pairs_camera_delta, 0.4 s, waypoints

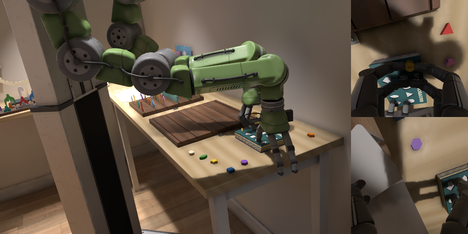R 287 112 909, 16 91 38, -6 -38 92, 126, tips 19 -94 133, 18 94 133, -18 94 134, -18 -94 134. L 289 39 1093, 17 95 26, 97 -20 10, 14, tips 18 15 130, 18 -15 130, -18 -6 127, -18 6 127. Base. Camera 454, -16 -93 -34

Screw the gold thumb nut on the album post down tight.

R: position x=-2 y=+11 z=+1 rotation rx=-3.3 ry=+0.7 rz=+0.5 thumb thumb_x=+0 thumb_y=+0 thumb_z=+0 index index_x=+0 index_y=-10 index_z=+6 middle middle_x=+0 middle_y=-9 middle_z=+6 ring ring_x=+0 ring_y=+0 ring_z=+0 | L: position x=-6 y=+3 z=+1 rotation rx=+2.9 ry=+19.5 rz=+7.4 grip=-14 thumb thumb_x=+0 thumb_y=-9 thumb_z=-5 index index_x=+1 index_y=+16 index_z=-9 middle middle_x=+0 middle_y=+7 middle_z=-4 ring ring_x=+0 ring_y=-8 ring_z=-5 | base forward=+0 left=+0 turn_left=+0.0
